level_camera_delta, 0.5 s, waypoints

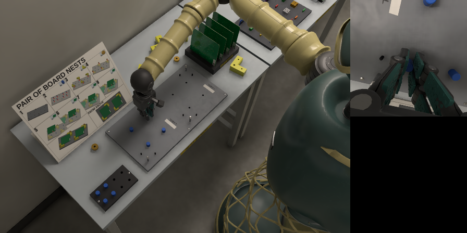R -118 1283 766, 0 100 0, -69 0 -73, 11. Base. Camera 1317, 0 86 50, 100 0 0

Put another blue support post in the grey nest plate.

R500512500500500500495 B500500500
